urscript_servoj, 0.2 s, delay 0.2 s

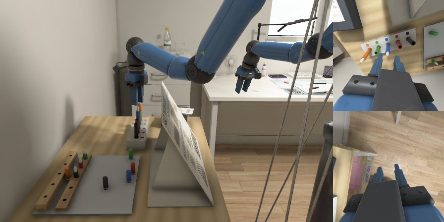R joints -28 40 47 -4 -69 3, 657 81 952, 30 9 -95, 43 -90 5, 34. L joints 47 24 80 0 -104 -164, 420 579 969, 0 0 -100, -89 45 0, 34. Torso joints 804. Base. Camera -696 461 1345, 94 0 -35, 0 -100 1
servoj([-0.4956, 0.7054, 0.8198, -0.0649, -1.2083, 0.0526]) # right
rq_move(162) # right
servoj([0.8183, 0.4154, 1.4012, -0.0019, -1.8149, -2.8617]) # left
rq_move(164) # left
set_torso([0.804])
set_base([0.000, 0.000, 0.0000])

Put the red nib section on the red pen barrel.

servoj([-0.4956, 0.7049, 0.8209, -0.0648, -1.2088, 0.0526]) # right
servoj([0.9010, 0.4282, 1.4057, -0.0020, -1.8604, -2.5651]) # left
set_base([0.000, 0.000, 0.0001])
